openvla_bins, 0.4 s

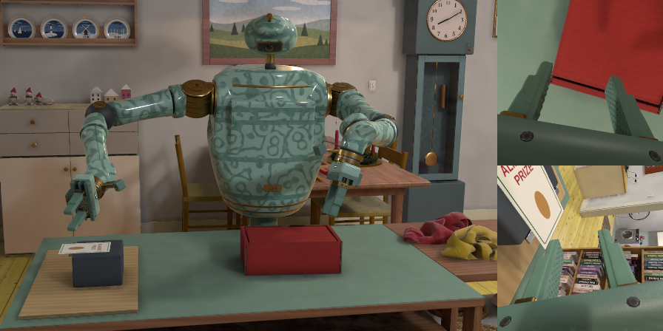R -427 128 1532, -13 48 -87, -4 -88 -48, 36. L 204 111 1588, -33 94 -2, -14 -3 99, 54. Base. Camera 545, 1 -98 -18

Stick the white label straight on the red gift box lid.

122 155 134 87 128 133 84 128 128 128 128 128 128 125 128 128 128
